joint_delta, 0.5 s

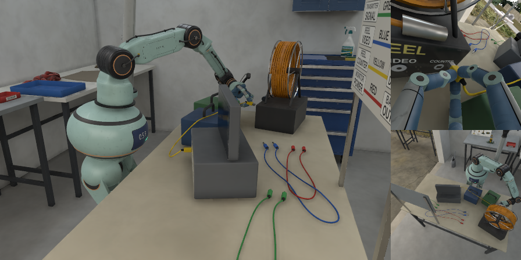R joints -56 67 65 111 -90 47, 481 353 106, 61 -72 -33, -75 -66 4, 6, tips 0 -7 143, 12 5 146, -12 6 145. Torso joints 297. Base. Camera 629 -1129 493, -25 90 -34, 96 27 0

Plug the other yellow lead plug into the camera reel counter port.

R507649347460418519494t500503499i483498491m515495492 B500500500
